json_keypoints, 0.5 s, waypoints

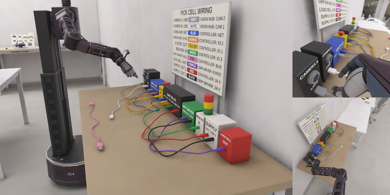R 530 -401 95, 57 14 -81, 23 -97 0, 12, tips 13 22 104, 13 57 105, 5 36 62, -8 34 55, -18 33 50. Base. Camera 521 -1882 417, 5 95 -30, 100 -5 -2
{"arm": {"points": [461.2, -416.8, 192.5, 526.0, -385.1, 95.3, 533.5, -416.0, 95.3], "thumb": [12.5, 22.0, 104.2], "index": [12.5, 56.8, 105.2], "middle": [5.1, 36.2, 62.2], "ring": [-7.9, 33.7, 55.0], "little": [-18.0, 32.8, 49.6]}, "base": [0.0, 0.0, 0.000]}

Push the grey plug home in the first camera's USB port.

{"arm": {"points": [459.6, -407.2, 186.5, 524.5, -375.7, 89.3, 531.7, -405.6, 89.4], "thumb": [12.8, 22.3, 104.1], "index": [12.3, 56.4, 105.2], "middle": [4.7, 36.7, 61.8], "ring": [-7.9, 33.7, 55.1], "little": [-18.3, 33.0, 48.8]}, "base": [0.1, 0.0, 0.000]}
